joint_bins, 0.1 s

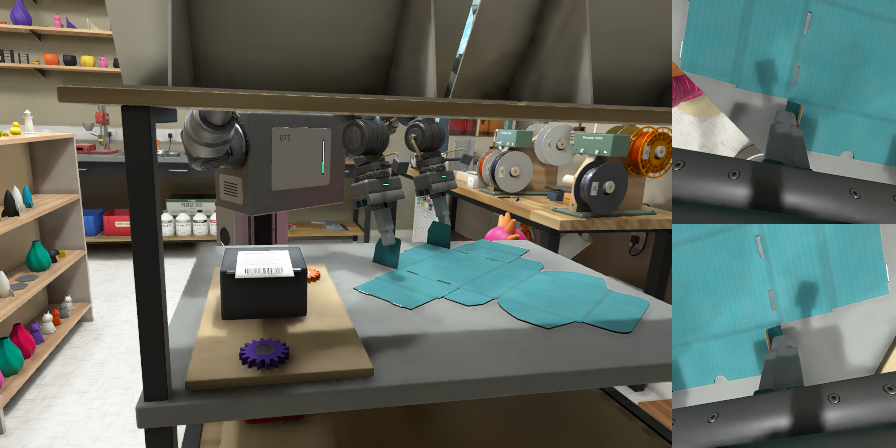R joints 120 18 -113 110 -68 3 -2, 557 -132 60, 34 1 -94, 3 -100 0, 0. L joints 121 11 -113 108 -68 5 7, 548 89 61, 34 2 -94, 4 -100 0, 0. Torso joints 613. Base. Camera 1087 -806 289, -69 69 -23, 70 71 3

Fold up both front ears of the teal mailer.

125 124 128 126 129 126 130 1 125 123 127 124 129 127 129 0 128 128 128 128
